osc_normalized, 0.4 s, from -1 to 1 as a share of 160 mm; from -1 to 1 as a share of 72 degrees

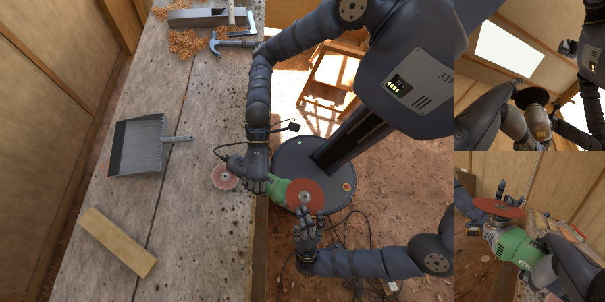R 472 -73 122, 5 42 -90, 80 53 29, 27, tips 22 26 121, 18 74 124, 4 61 123, -12 61 119, -28 69 109. L 443 38 170, -38 -90 24, -16 -19 -97, 96, tips 11 18 119, 25 -135 106, 2 -97 125, -14 -99 121, -37 -123 86. Camera 659 -17 793, -23 -31 -92, -77 63 -1

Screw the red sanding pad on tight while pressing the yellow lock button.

[-0.001, -0.003, 0.001, 0.001, -0.002, -0.004, 0.76, 0.000, 0.000, 0.000, 0.000, 0.000, 0.000, 0.000, 0.000, 0.000, -0.002, 0.014, 0.001, 0.000, 0.000, 0.000, -0.003, 0.002, 0.000, 0.000, 0.000, 0.021, -1.00, 0.018, 0.021, -0.009, -0.017, 0.090, 0.063, 0.014, -0.122, -0.051, 0.005, -0.131, -0.055, 0.028, -0.009, -0.014]
